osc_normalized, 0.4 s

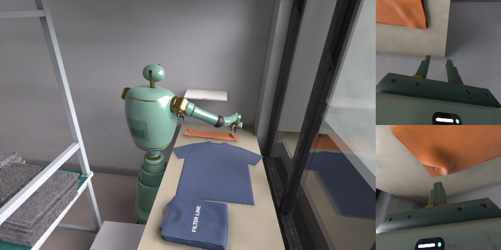R 574 -534 855, 46 6 -89, -12 99 1, 0. L 470 -21 900, 50 6 -86, -10 99 1, 39. Base. Camera -1249 -965 1877, 79 40 -47, 46 -89 1

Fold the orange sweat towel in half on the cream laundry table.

[-0.029, -0.004, -0.147, -0.005, 0.002, -0.021, 1.00, 0.000, 0.000, 0.000, 0.000, 0.000, 0.000, 0.28, 0.000, 0.000, 0.000]
